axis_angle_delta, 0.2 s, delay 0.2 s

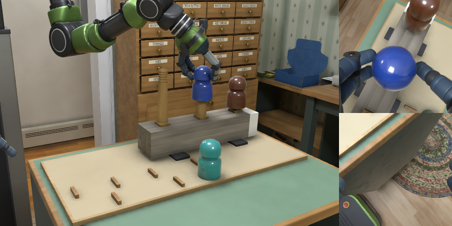R 516 -7 83, 39 43 -82, 80 -60 7, 126, tips 0 -75 146, 12 74 147, -12 74 147. L 497 538 218, -21 50 -84, 93 38 -1, 48, tips 0 32 145, 12 -32 147, -12 -33 147. Base. Camera 1310 -27 433, -83 47 -32, 49 87 2

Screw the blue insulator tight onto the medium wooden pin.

right position: -0.1 0.0 0.1; rotation: 0.92 -0.35 0.17 0.1
left position: -0.4 -0.2 0.1; rotation: 0.00 -0.01 -1.00 47.0; gripper: 2.9; thumb: 0.0 -1.1 -0.2; index: 0.0 1.0 -0.2; middle: 0.0 0.9 -0.1
base: 0.0 0.0 0.0
